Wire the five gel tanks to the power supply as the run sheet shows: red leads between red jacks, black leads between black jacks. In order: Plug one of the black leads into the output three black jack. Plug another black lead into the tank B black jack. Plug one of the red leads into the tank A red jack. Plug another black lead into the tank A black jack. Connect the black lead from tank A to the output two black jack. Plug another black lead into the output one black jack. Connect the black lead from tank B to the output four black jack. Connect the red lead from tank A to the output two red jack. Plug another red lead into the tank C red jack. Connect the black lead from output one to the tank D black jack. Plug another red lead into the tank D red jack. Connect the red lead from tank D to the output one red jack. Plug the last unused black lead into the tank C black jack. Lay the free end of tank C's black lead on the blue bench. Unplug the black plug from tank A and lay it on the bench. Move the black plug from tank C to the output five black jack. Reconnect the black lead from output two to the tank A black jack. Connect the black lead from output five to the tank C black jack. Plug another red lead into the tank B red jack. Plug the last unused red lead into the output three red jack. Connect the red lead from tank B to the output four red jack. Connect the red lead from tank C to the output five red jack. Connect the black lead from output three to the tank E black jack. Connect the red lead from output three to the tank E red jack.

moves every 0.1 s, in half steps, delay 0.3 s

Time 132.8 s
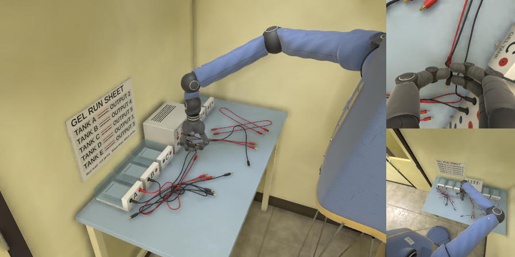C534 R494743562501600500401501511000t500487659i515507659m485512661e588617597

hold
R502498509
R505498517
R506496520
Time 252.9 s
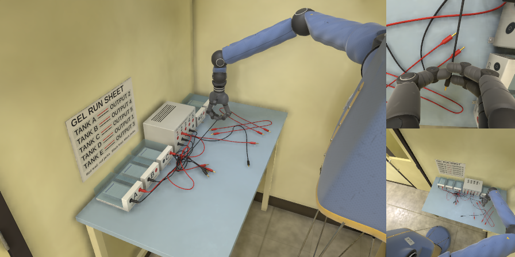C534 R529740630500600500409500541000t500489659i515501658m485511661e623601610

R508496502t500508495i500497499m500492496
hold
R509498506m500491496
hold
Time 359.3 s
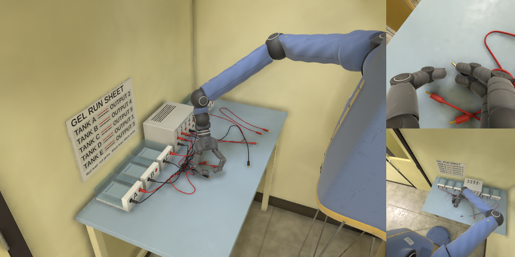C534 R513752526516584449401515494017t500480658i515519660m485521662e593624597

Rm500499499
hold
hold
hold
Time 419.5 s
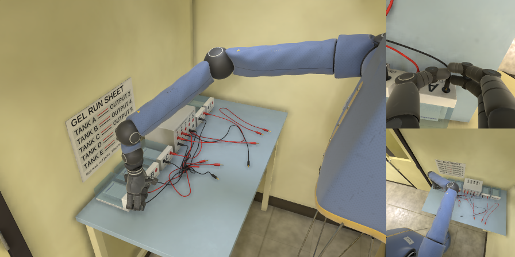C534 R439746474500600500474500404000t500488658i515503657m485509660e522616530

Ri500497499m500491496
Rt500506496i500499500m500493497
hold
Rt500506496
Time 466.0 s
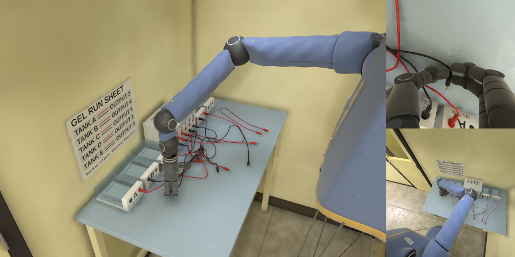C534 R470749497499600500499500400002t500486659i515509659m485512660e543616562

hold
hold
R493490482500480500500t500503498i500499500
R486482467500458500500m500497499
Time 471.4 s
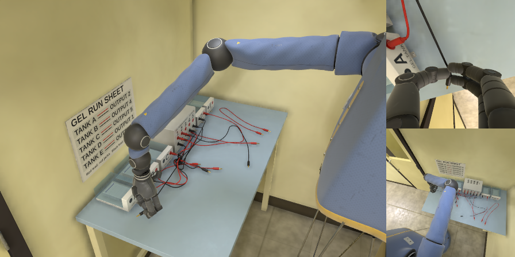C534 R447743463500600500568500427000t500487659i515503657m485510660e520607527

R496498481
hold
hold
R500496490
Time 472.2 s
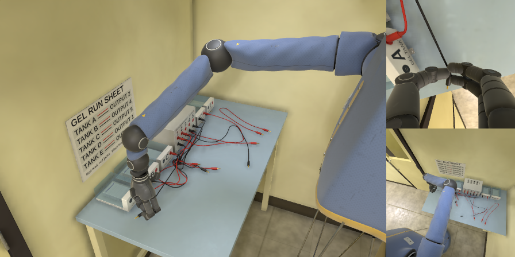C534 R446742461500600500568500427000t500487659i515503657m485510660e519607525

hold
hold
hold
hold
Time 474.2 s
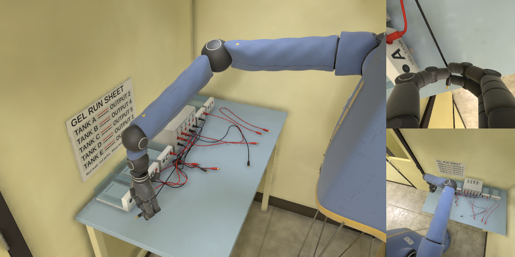C534 R446742461500600500568500427000t500487659i515503657m485510660e519607525

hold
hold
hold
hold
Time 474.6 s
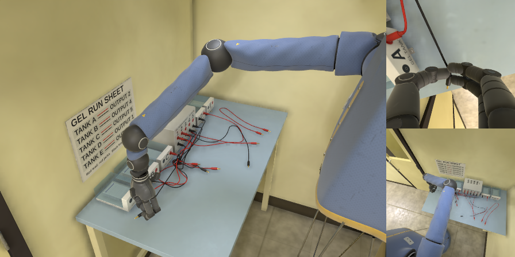C534 R446742461500600500568500427000t500487659i515503657m485510660e519607525

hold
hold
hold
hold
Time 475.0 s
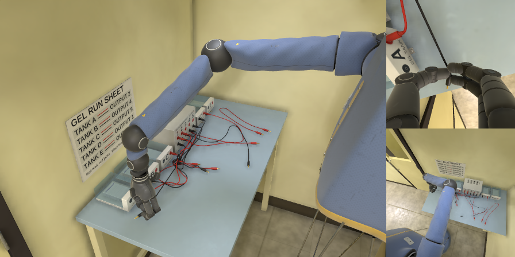C534 R446742461500600500568500427000t500487659i515503657m485510660e519607525

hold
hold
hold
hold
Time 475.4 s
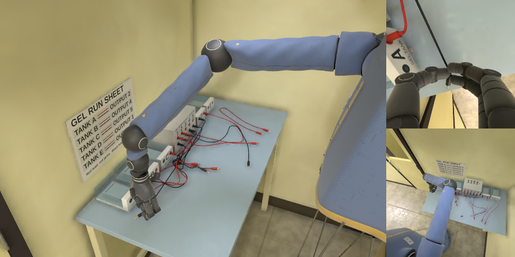C534 R446742461500600500568500427000t500487659i515503657m485510660e519607525

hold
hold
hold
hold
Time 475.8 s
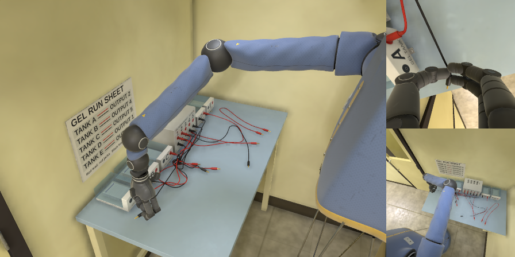C534 R446742461500600500568500427000t500487659i515503657m485510660e519607525

R505496507500506500500
R510496522500516502500
R509496524500532502500
R506496520499544504500
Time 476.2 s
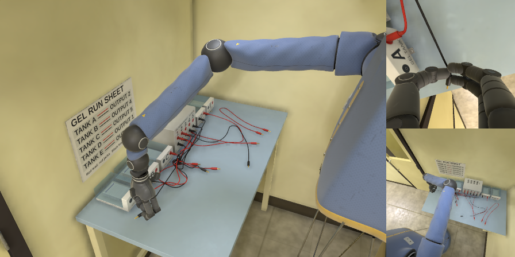C534 R446742461500600500568500427000t500487659i515503657m485510660e519607525

R501498516499550504500
R497498514499550504500
R496498511499550504500
R493498507499550504500e510520510
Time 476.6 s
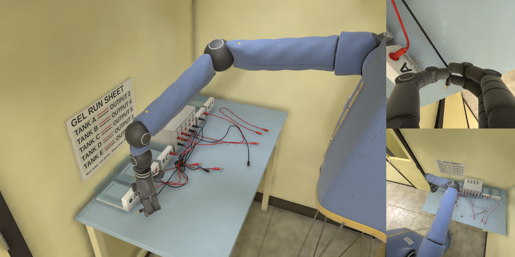C534 R447742466498600499550500414000t500487659i515503657m485510660e522609532

R490500508501550504500e504518501
R489502506501548506500e502522498
R489508504501548506500
R489510506501548504500
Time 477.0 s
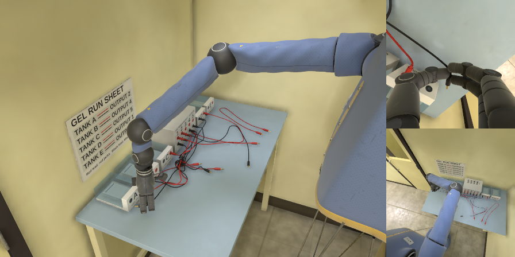C534 R446742469495600499514500401000t500487659i515503657m485510660e525614536

R487512505502536502500
R489516504502522502500
R494510501502512502500
hold
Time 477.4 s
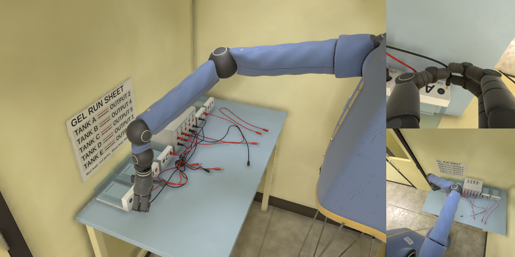C534 R443744471491600502476500403000t500487659i515503657m485510660e526619536

hold
hold
hold
hold
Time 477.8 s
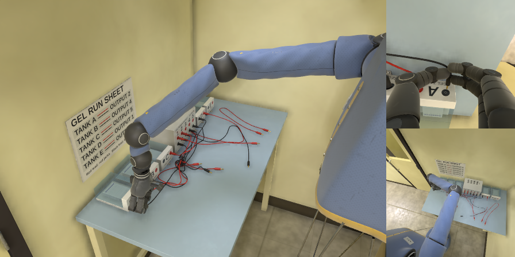C534 R441746472491599504465501406000t500487659i515503657m485510660e526622535

hold
R498496500500496500500
R495496503500494500500
R493496507500494500500
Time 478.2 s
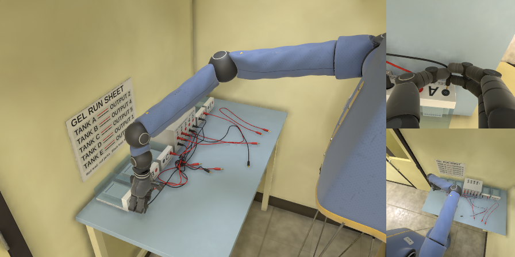C534 R441746472491599504465501406000t500487659i515503657m485510660e526622535

R493496505500496500500
R491496502
R491498502
R491498502
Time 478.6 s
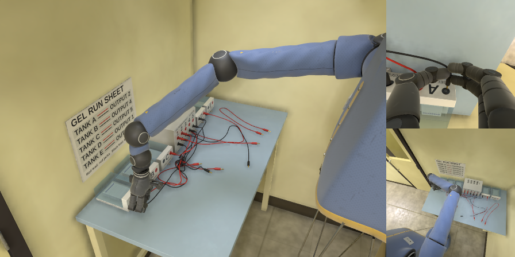C534 R440746473491599504469501405000t500487659i515503657m485510660e526621535

R491498502
R489496502
R487496503
R487496503
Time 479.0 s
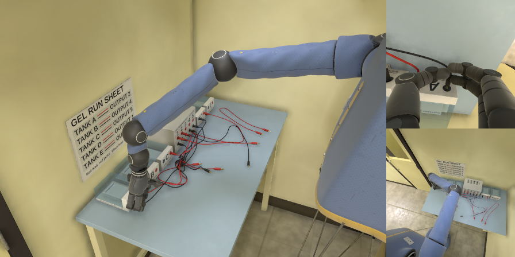C534 R438746474491600503469500405000t500487659i515503657m485510660e526621534

R487498503
R485496505
R482496507
R483498505
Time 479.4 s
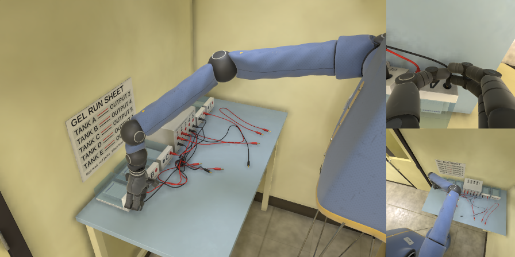C534 R436746475491600503469500405000t500487659i515503657m485511660e525621533

R489496504
R494496501
R498496500
R500496498
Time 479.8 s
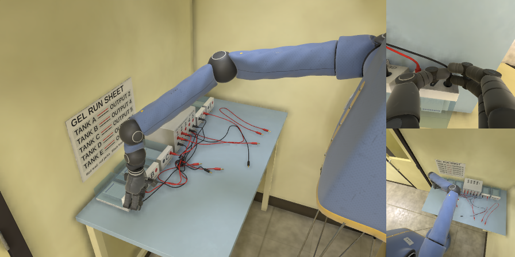C534 R435746476491600503470500405000t500487659i515503657m485511660e525621532

R500496498
R500496498
hold
hold
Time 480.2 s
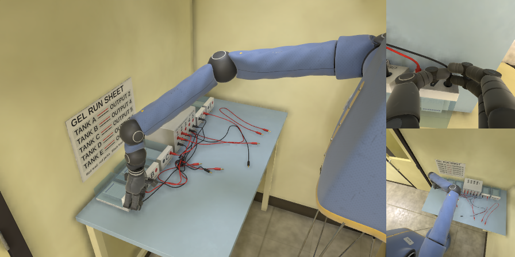C534 R435746476490599504469500405000t500487659i515503657m485511661e525621533

Ri500499500
Rt500505496i500503501m500496497
Rt500497499i500511503m500503499
Rt500492500i500515503m500508499
Rt500492501m500508500
Rt500494500
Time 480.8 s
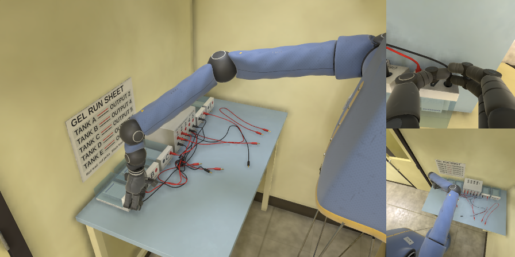C534 R435746476491599504469500405000t500487659i515505657m485511660e525621533

Rt500498499
Rt500500499
R502492498t500501500
R506472499
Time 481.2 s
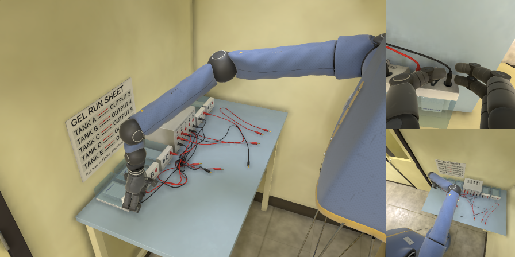C534 R435746476491599504469500405018t500479659i515518660m485519660e525621533

R512446502500496500500
R524426513500484500500
R539420530500468498500
R554440546500446498500e534446572
R566470554501428496500e540452574
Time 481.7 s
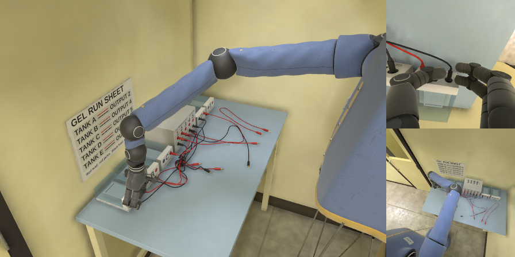C534 R436740476490599503471500404017t500480659i515519660m485519660e526617536

R568494557499422494500e540464565
R561504551499422494500e539474557
R556508546501422496500e535476548
R554508544501422496500e532476541
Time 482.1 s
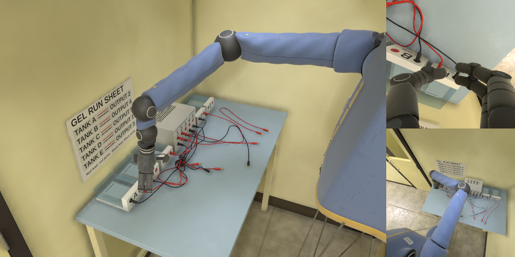C534 R447727486490599501509502400017t500480659i515519660m485519660e533605552

R554506544501422496500e526474534
R552506543503424496500e523468527
R551508541502424498500e519468524
R550506543502422498500
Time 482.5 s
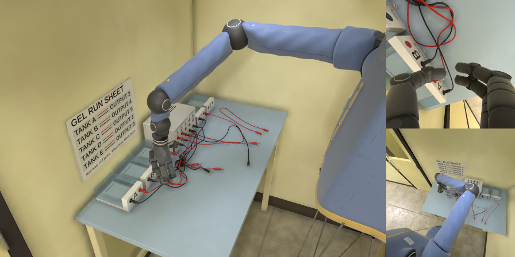C534 R460729497494600496564501423017t500480659i515519660m485519660e542598564

R553508541502422498500
R548502545502424498500
R552506547502424498500
R553506548502424500500e524464521
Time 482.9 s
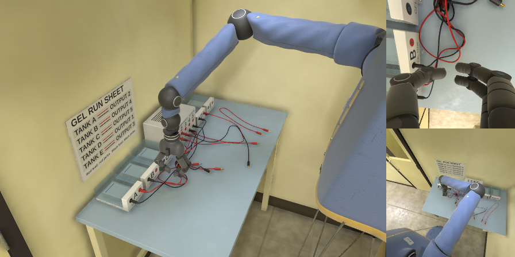C534 R472731507498600496596501473017t500480659i515519660m485519660e547591570

R559508553502424500500e525466519
R562508558504424501500e538478532
R571512564502428500500e566516556
R570518565502438500500e586548571
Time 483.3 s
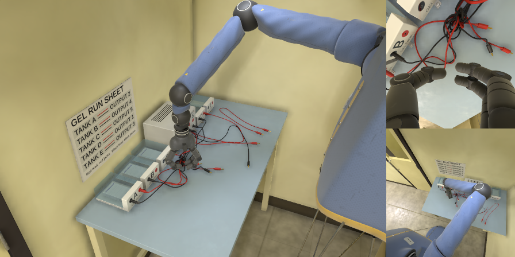C534 R483733518500600497595501532017t500480659i515519660m485519660e553583575

R560534555502466500500e579576561
R543542539500490500500
R525544519
R507534504502500500500
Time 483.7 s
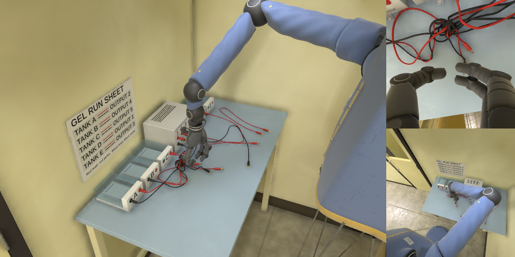C534 R498737533500600499564501576017t500480659i515519660m485519660e567584587

R504518499
R502502498
hold
hold
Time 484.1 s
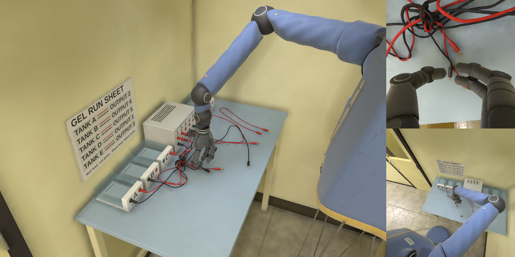C534 R504746539500600499561501580017t500480659i515519660m485519660e574594591

hold
hold
hold
hold
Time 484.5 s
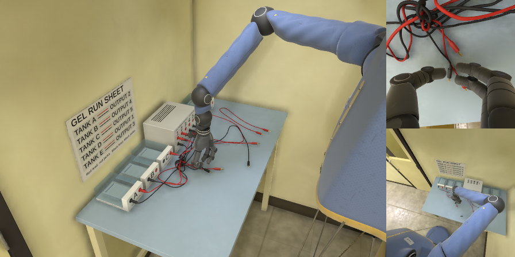C534 R505747539500600500561500579017t500480659i515519660m485519660e574594591

R499516496500498500500e509538504
R499534496500496500500e515564505
R501536496e506552499
R499526496
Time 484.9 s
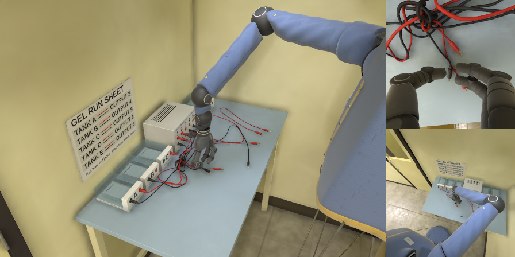C534 R504747539500600500561500580017t500480659i515519660m485519660e574594591

R501514494
R501502496
hold
hold
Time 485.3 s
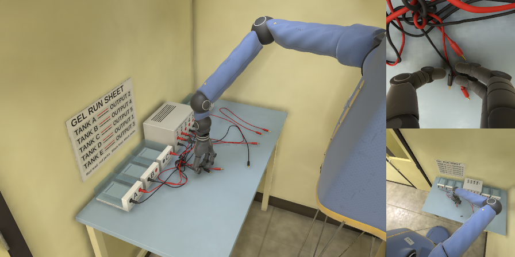C534 R504755538501600499559500580017t500480659i515519660m485519660e575604591

Rm500499500
hold
hold
hold
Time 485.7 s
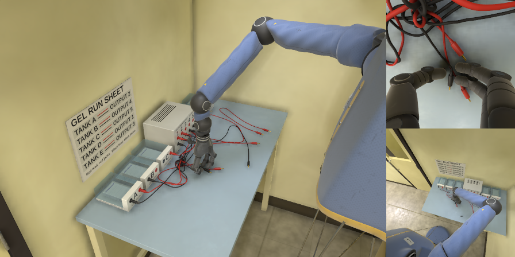C534 R504755538500600499559500580017t500480659i515519660m485519660e575605591

Rt500505500i500495500m500495500
hold
Rt500505500i500495500m500495500
Rt500504500i500495500m500495500
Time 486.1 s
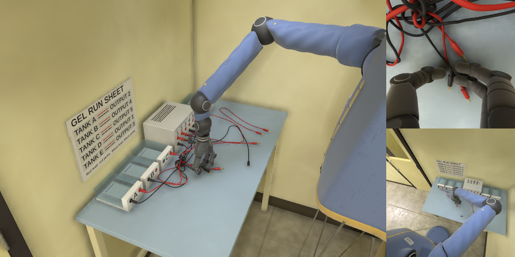C534 R504755538500600499559500580016t500480659i515518660m485518660e575605591

Rt500503500i500495500m500495500
Rt500504500i500495500m500495500
Rt500499500i500495500m500495500
Ri500495500m500500499
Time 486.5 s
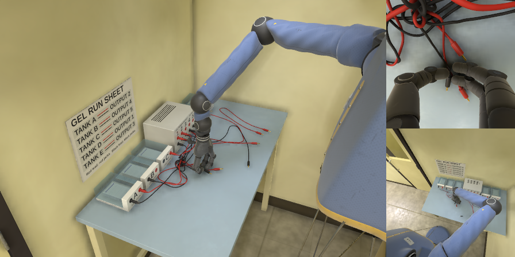C534 R504755538500600499559500580004t500486659i515512660m485512660e575605591

Ri500495500m500501500
Rt500502499i500500499m500499499
Rt500504498i500499498m500497499
hold
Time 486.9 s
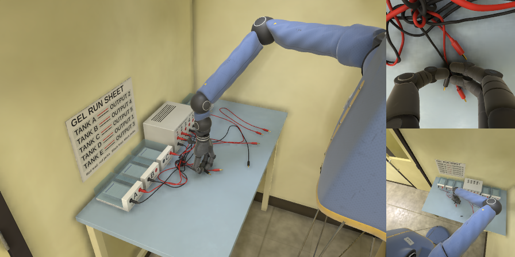C534 R504755538500600499559500580000t500485659i515507660m485510660e575605591

R500494498
R500480498
R501468496
R503458496
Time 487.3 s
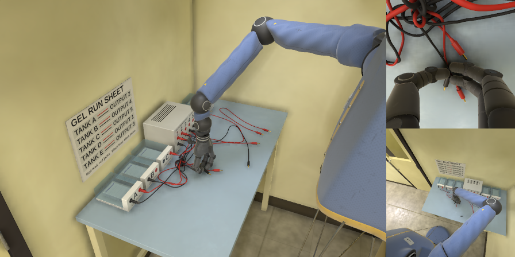C534 R504755538500600499559500580000t500487658i515507660m485509660e575605591

R502460498
R500474498m500497499
hold
Rt500503498
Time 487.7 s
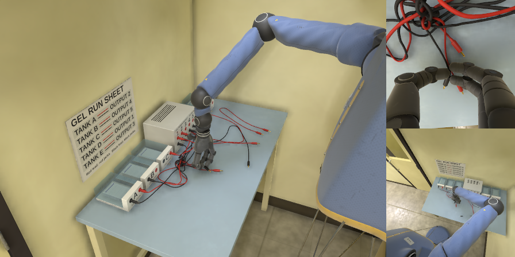C534 R505748538500600500559500580000t500487658i515507660m485509660e576601592

Ri500498499
hold
R506496493
R508496489t500504498
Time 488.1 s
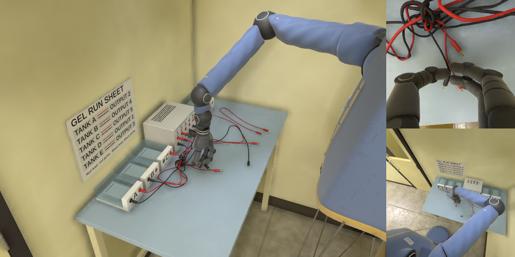C534 R504746538500600499559500580000t500487658i515507660m485509660e577599593

R508496489
R508496489
R508496489i500497499m500496499
R508496489
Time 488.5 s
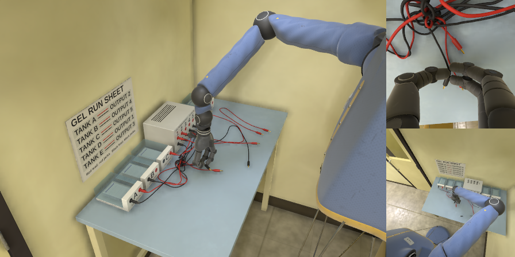C534 R505746537500600499559500580000t500487658i515507660m485509660e577599593

R510496490m500496498
R510496490t500505498
R508496489m500496498
R508496489t500505497i500497498
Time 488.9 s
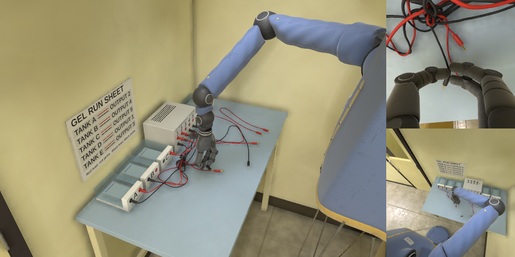C534 R507746535500600499559500580000t500487659i515506660m485509660e577599593

R508496489m500495498
R510496490t500505497
R510496490
R508496489
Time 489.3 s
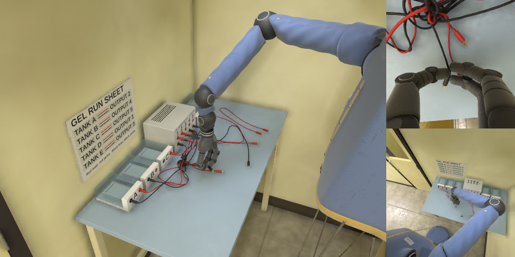C534 R509746534500600500559500580000t500487659i515506660m485509660e578600593

R508496491
R508496489
R510496490
R510496490
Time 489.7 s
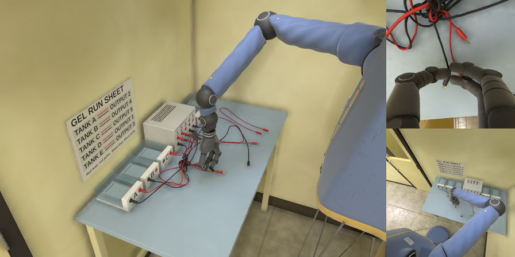C534 R511745532500600499559500580000t500487659i515506660m485509661e578600593

R508496489
R508496489
R508496489
R510496490
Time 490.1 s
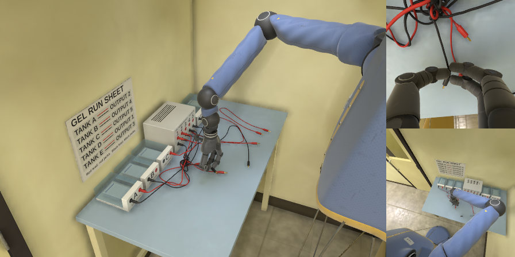C534 R513745530500600500559500580000t500487659i515506660m485509661e578600594

R510496490
R510496490
R508496489
R508496489t500506497i500496498m500495497e498494500
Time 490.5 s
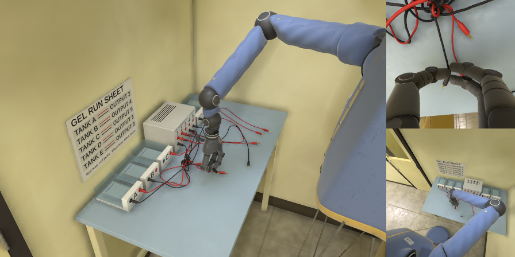C534 R514745529500600499559500580000t500487659i515506660m485509661e579600594

Re498494500
hold
hold
R499494496
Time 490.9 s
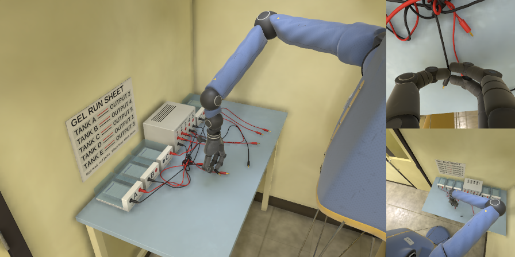C534 R516745527500600499559500580000t500487659i515506660m485509660e578599594

R486484491502502500500
R468470487500510500500
R458464485498534498500
R458466487498558498500
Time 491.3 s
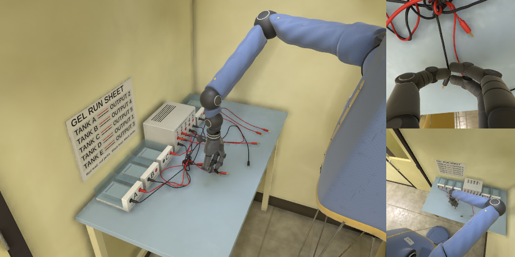C534 R515744527500600500560500580000t500487659i515506660m485509660e578599594

R462470488498566498500
R467474491498568498500
R467478491498568500500
R469482494496566499500e502512500
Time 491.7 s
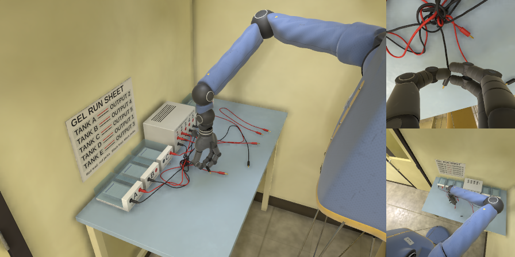C534 R506737524501600498582500558000t500487659i515506660m485509660e574598591

R468484496496568501500e502510500
R469486494498568502500e504520501
R468488496498568502500e500522498
R470490498498566502500
